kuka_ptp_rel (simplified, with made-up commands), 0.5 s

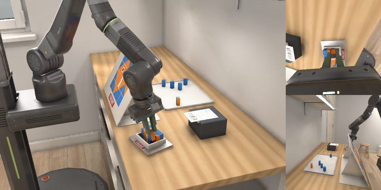R joints 50 50 77 14 49 -165, 408 -442 86, 19 6 -98, -94 -27 -20, 15. Torso joints 478. Base. Camera 163 -1298 650, 23 87 -43, 96 -27 -3

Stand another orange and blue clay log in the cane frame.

PTP_REL {A1 -0.29, A2 2.21, A3 0.13, A4 0.52, A5 -2.33, A6 -0.50}
GRIP(12.4)
